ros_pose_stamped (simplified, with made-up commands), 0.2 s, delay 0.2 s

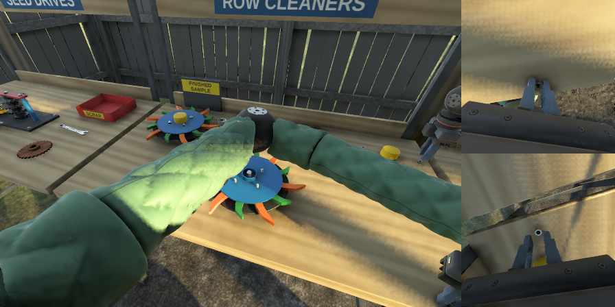R 909 -453 39, 0 0 -100, -100 8 0, 21. L 412 -353 13, 0 1 -100, -42 -91 -1, 12. Base. Camera 145 20 515, 74 25 -63, 31 -95 -1
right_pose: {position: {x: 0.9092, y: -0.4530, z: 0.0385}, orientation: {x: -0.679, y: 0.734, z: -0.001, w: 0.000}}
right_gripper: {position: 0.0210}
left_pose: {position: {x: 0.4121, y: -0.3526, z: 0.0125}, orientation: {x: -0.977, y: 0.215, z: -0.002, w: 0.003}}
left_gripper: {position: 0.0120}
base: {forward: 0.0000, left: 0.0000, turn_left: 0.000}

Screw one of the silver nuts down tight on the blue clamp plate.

right_pose: {position: {x: 0.9091, y: -0.4536, z: 0.0384}, orientation: {x: -0.679, y: 0.734, z: 0.000, w: 0.001}}
left_pose: {position: {x: 0.4163, y: -0.3384, z: 0.0483}, orientation: {x: -0.984, y: 0.181, z: -0.001, w: 0.004}}
left_gripper: {position: 0.0004}
